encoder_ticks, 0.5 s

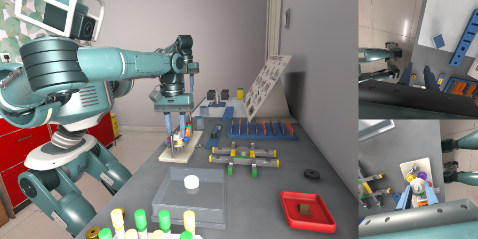R joints 104 25 -97 101 -78 86 -16, 430 -58 70, 0 0 -100, -100 -1 0, 32. L joints 123 68 -104 116 -71 101 -42, 372 303 147, -1 0 -100, 100 0 -1, 30. Torso joints 251. Base. Camera 633 -615 290, -31 91 -29, 95 30 -8
3228,2334,943,3197,1159,3030,1866,32,3452,2824,869,3370,1240,3192,1572,30,251,0,0,2048

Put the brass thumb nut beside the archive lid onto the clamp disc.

3276,2372,986,3199,1209,3093,1815,36,3452,2823,869,3370,1240,3192,1573,30,251,0,0,2048
